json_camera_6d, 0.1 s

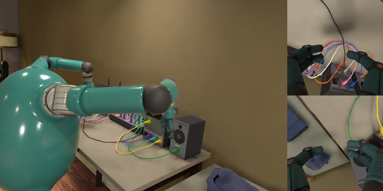R 113 185 1001, 2 97 23, -17 -22 96, 50, tips 0 -34 131, 12 33 132, -12 32 132. L -371 44 1440, -7 94 34, -93 -18 32, 50, tips 0 34 131, 12 -33 132, -12 -33 132. Base. Camera 554, 9 -97 -22
{"right": {"position": [0.113, 0.185, 1.001], "rotation": [-0.985, 0.064, -0.163, -0.173, -0.225, 0.959], "gripper": 0.050, "thumb": [0.000, -0.034, 0.131], "index": [0.012, 0.033, 0.132], "middle": [-0.012, 0.032, 0.132]}, "left": {"position": [-0.371, 0.044, 1.440], "rotation": [-0.366, 0.288, -0.885, -0.928, -0.185, 0.324], "gripper": 0.050, "thumb": [0.000, 0.034, 0.131], "index": [0.012, -0.033, 0.132], "middle": [-0.012, -0.033, 0.132]}, "base": [0.000, 0.000, 0.000]}

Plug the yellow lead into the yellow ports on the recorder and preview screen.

{"right": {"position": [0.113, 0.186, 1.001], "rotation": [-0.985, 0.064, -0.163, -0.173, -0.224, 0.959], "gripper": 0.050, "thumb": [0.000, -0.034, 0.131], "index": [0.012, 0.033, 0.132], "middle": [-0.012, 0.033, 0.132]}, "left": {"position": [-0.401, 0.040, 1.456], "rotation": [-0.340, 0.284, -0.897, -0.937, -0.184, 0.297], "gripper": 0.050, "thumb": [0.000, 0.034, 0.131], "index": [0.012, -0.034, 0.132], "middle": [-0.012, -0.034, 0.132]}, "base": [0.000, 0.000, 0.000]}
